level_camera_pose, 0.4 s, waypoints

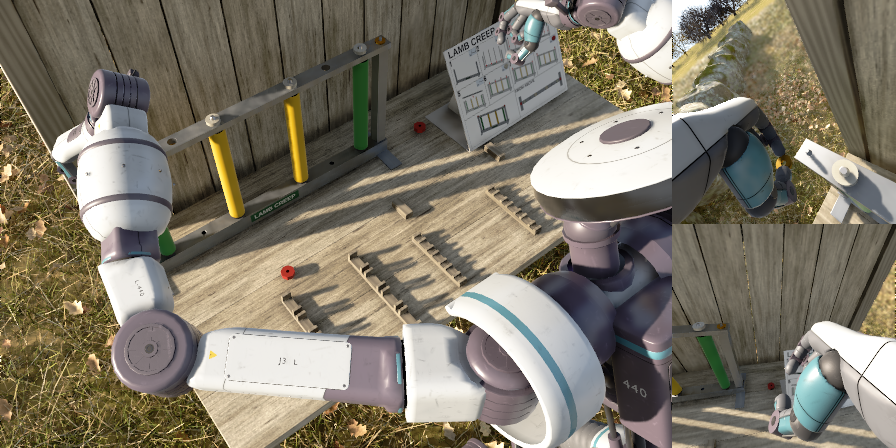R 344 894 1150, -46 89 -8, -17 0 99, 20, tips 24 30 133, 25 87 136, 9 54 93. L -505 921 818, 1 100 0, 100 -1 7, 9, tips 24 -36 133, 27 -74 135, 9 -56 79. Base. Camera 1326, -3 80 60, 100 4 0
R586724538454589492483500599020t500500500i500500500m500500500 L374730454501600500600499507009t500500500i500500500m500500500 B500500500

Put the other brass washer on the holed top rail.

R586723537454588492483500599021t500499500 L372731455500600500600500509000t500493497i501507497m500501501
